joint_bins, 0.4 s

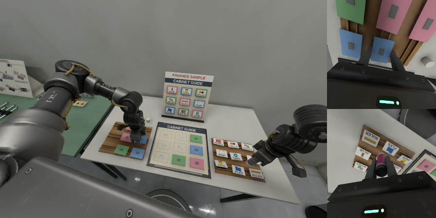R joints 104 50 -119 127 -70 -4 119, 409 -330 104, 0 0 -100, -71 71 0, 25. L joints 90 36 -119 123 -65 -15 91, 401 246 26, 0 -1 -100, 99 14 0, 51. Torso joints 746. Base. Head 16 47. Camera 127 22 637, 66 19 -73, 28 -96 0

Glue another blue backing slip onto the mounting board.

128 128 128 127 128 128 127 0 137 97 136 114 123 146 146 110 128 128 128 128 128 128
